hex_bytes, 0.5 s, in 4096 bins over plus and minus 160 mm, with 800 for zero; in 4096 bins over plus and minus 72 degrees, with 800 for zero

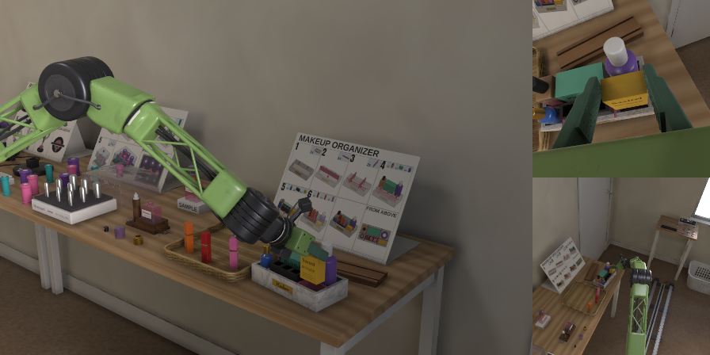R 112 618 1364, 59 59 55, 68 0 -73, 51. Base. Camera 745, 0 31 95, 100 0 0

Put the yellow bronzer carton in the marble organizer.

6927F89088008008008FC800800800
